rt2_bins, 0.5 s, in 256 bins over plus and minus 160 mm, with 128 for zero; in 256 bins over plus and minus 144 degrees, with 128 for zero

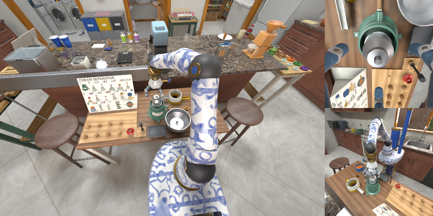R 553 126 225, 0 0 -100, -89 46 0, 112, tips 0 -64 147, 55 32 147, -55 32 147. Base. Head -6 54. Camera 13 143 800, 58 -7 -81, -11 -99 0

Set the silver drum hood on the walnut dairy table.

0 128 128 96 128 128 128 94 128 139 128 120 124 128 136 123 128 128 128 128 128 128
